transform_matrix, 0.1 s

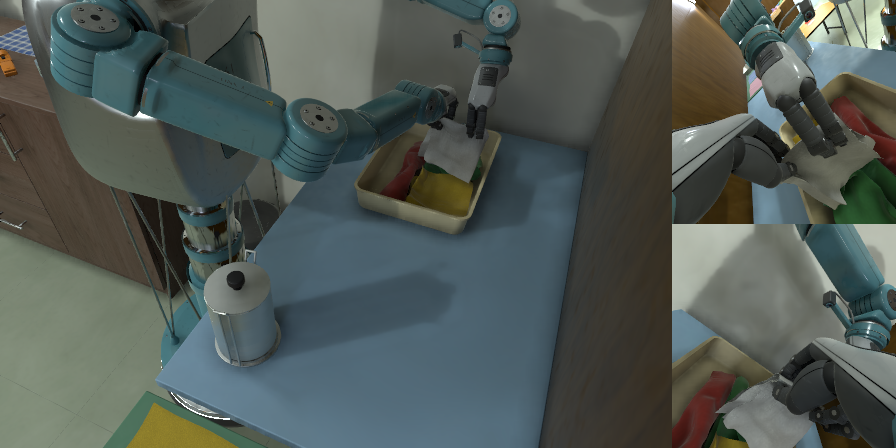R 489 216 948, 14 34 -93, 34 87 37, 0, tips 16 43 121, 20 58 124, 5 58 124. L 563 204 954, 5 3 -100, 6 100 4, 0, tips 16 -41 123, 21 -56 125, 4 -55 125. Base. Camera 519 -775 1582, -19 69 -70, 97 26 0
right matrix: -0.932 0.335 0.136 0.489 0.362 0.866 0.345 0.216 -0.002 0.371 -0.929 0.948; gripper: 0.000; thumb: 0.016 0.043 0.121; index: 0.020 0.058 0.124; middle: 0.005 0.058 0.124
left matrix: -0.997 0.058 0.053 0.563 0.060 0.998 0.034 0.204 -0.051 0.037 -0.998 0.954; gripper: 0.000; thumb: 0.016 -0.041 0.123; index: 0.021 -0.056 0.125; middle: 0.004 -0.055 0.125
base: 0.000 0.000 0.000

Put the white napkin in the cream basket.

right matrix: -0.932 0.336 0.135 0.486 0.362 0.866 0.344 0.202 -0.001 0.370 -0.929 0.938; thumb: 0.018 0.061 0.113; index: 0.020 0.043 0.118; middle: 0.004 0.052 0.121
left matrix: -0.997 0.057 0.054 0.561 0.059 0.998 0.033 0.191 -0.052 0.036 -0.998 0.944; thumb: 0.017 -0.051 0.120; index: 0.021 -0.048 0.122; middle: 0.004 -0.052 0.123
